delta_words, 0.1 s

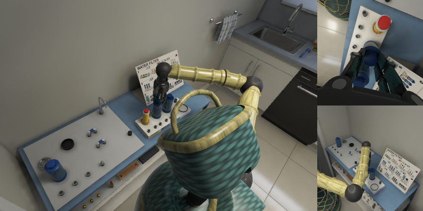R 95 797 781, 1 100 1, -70 0 71, 36. Camera 986, 8 73 67, 99 -11 0

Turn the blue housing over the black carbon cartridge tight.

R left 4 down 1 near 2 cw 24 tipleft 1 close 14
